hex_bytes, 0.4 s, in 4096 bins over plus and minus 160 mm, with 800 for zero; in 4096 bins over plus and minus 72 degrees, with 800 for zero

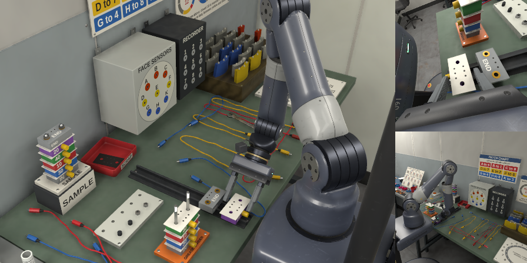R 119 902 907, -38 71 -59, -85 -1 53, 61. Base. Camera 943, 1 59 81, 100 -1 0

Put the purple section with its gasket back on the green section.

8048057FB800800800AF0800800800
